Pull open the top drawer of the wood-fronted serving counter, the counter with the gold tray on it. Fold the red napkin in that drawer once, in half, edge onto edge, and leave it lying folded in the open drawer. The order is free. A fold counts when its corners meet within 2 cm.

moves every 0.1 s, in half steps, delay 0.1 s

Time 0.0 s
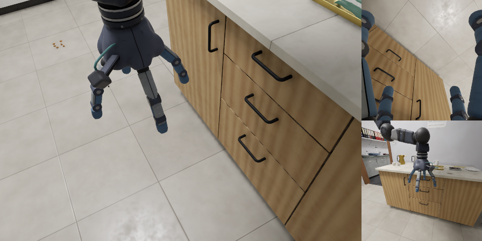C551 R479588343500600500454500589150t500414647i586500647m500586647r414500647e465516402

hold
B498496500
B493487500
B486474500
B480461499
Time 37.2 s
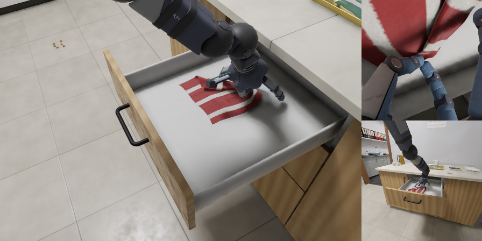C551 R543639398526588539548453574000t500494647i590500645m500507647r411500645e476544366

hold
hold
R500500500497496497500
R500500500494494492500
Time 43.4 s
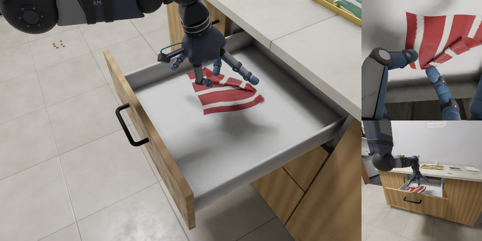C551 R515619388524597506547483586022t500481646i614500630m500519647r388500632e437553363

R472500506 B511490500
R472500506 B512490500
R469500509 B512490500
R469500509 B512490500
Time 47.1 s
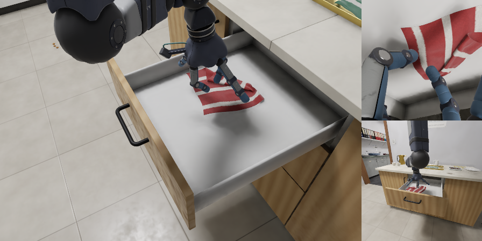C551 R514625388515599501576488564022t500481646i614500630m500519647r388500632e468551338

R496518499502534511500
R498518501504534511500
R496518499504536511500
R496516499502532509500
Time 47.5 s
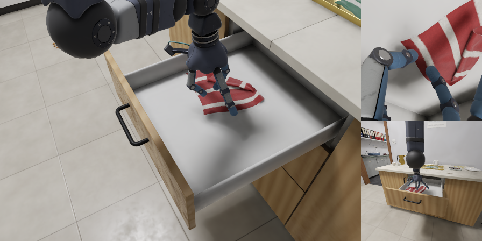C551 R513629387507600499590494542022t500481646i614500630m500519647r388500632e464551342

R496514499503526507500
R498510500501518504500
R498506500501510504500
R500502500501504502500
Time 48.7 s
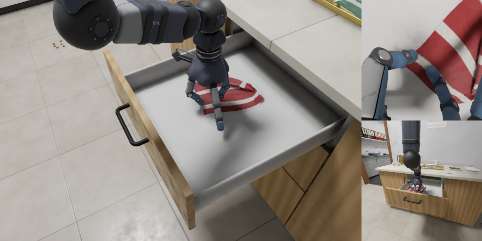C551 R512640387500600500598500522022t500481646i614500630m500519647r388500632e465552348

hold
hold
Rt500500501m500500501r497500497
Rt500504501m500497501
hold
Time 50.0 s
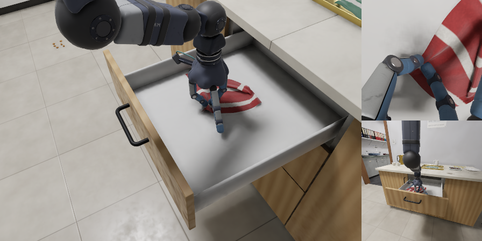C551 R512641387500600500598500522000t500493647i614500630m500509647r389500632e465552348

Rt500507496m500491495r497500497
Rt500521486i497500502m500472480r499500499
Rt500532475i494500505m500458463r502500502
R500504500t500535472i494500505m500455457r505500504
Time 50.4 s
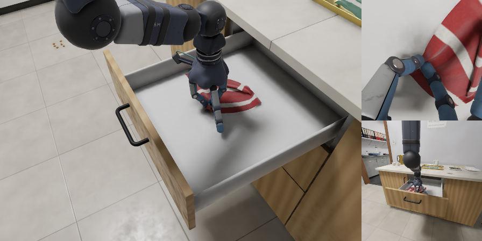C551 R512641387500600500598500522000t500494647i612500631m500509647r390500633e465552348

R500492500i494500505r506500504
R501480502t500534472i494500505r506500504
R501474502i493500505r506500504
R503478503i493500504r507500504
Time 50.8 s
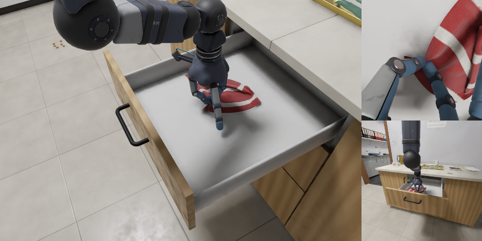C551 R513639388500600500598500522000t500496647i605500637m503509647r397500638e465552348

R501488502i496500503r507500504
Ri495500503
Ri495500503r505500503
Ri498500501r504500502
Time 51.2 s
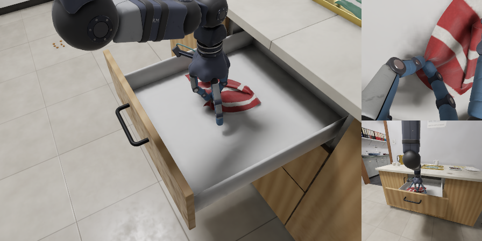C551 R513636388500600500598500522000t500496646i598500641m503509647r404500642e464552347

Ri499500501
Ri499500501
Ri499500500r502500501
R500496500i503500498
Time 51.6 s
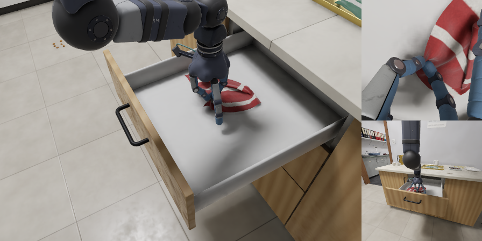C551 R513636388500600500598500522000t500496646i597500643m503509647r408500644e464552347

R500482500i503500498e500482500
R500466500i499500500r501500500e502464500
R500454500i499500501e500456500
R500450500i498500501r501500500e499458498
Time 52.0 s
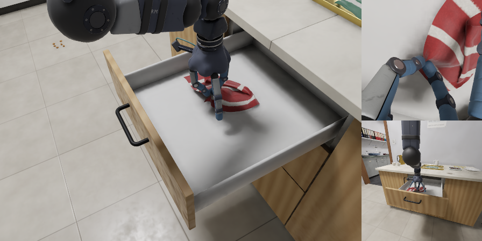C551 R513631388500600500598500522000t500496646i597500642m503509647r410500645e464548347

R500452498e499458498
R500462500i501500499e502458500
R500478500i499500500e503466503
hold
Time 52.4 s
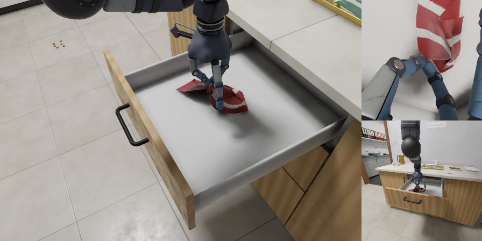C551 R513621388500600500598500522000t500496646i597500642m503509647r411500645e464537347

Ri497500501
R500500500i496500502
Ri496500502
Ri496500502
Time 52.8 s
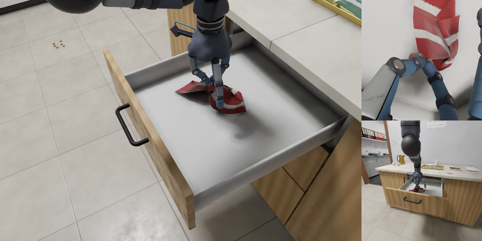C551 R513621388500600500598500522000t500496646i593500644m503509647r411500645e464537347

R505494505501500496500
R514482518502498492500
R524472530503498486500
R534462539505496481500
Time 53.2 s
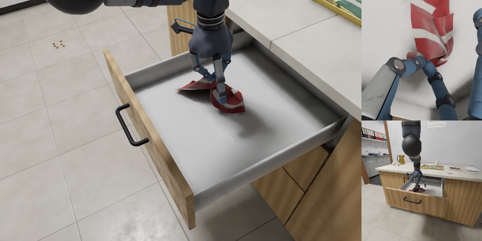C551 R515619390504600501597496522000t500496646i590500645m503509647r411500645e465537347

R531464536505496481500
R522472530503498486500
R512484517502498492500
hold
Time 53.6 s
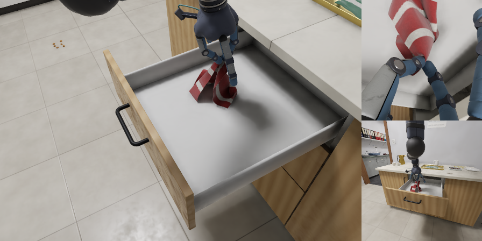C551 R521612398516599505596484524000t500496646i590500645m503509647r411500645e470537346

R502500500500500498500
hold
hold
hold
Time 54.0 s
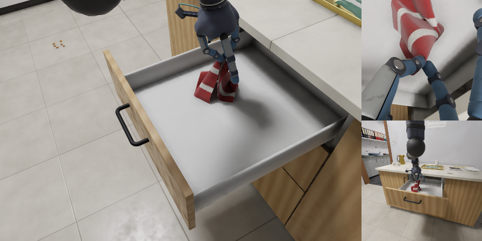C551 R522612398517598505595482525000t500496646i590500645m503509647r411500645e470537346

hold
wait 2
R507500497500494500500
R513502497500488500500
R526508496500478500500
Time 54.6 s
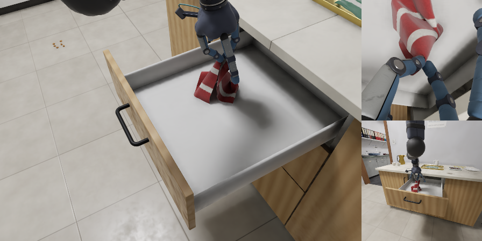C551 R522612398517598505595482526000t500496646i590500645m503509647r411500645e470537346

R533514498500470500500
R528524504500466500500
R515536516500468502500
R504546526497472503500
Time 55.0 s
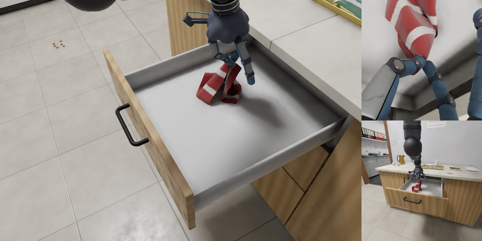C551 R528615398515598508588483545000t500496646i590500645m503509647r411500645e469538350

R499548533497476503500
R493542529500482502500
R495532521500486502500
R497518512
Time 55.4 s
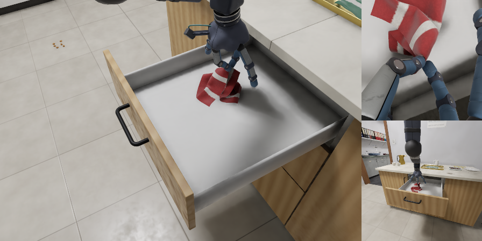C551 R528625404512599509579485560000t500496646i590500645m503509647r411500645e475539356

hold
hold
hold
R500500500
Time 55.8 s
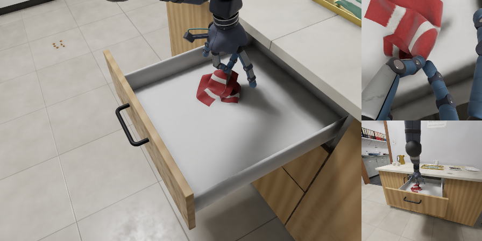C551 R527627406511599509577486563000t500496646i590500645m503509647r411500645e476539357

hold
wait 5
R497506487500496502500
R494512474497494503500
R492520457495492505500
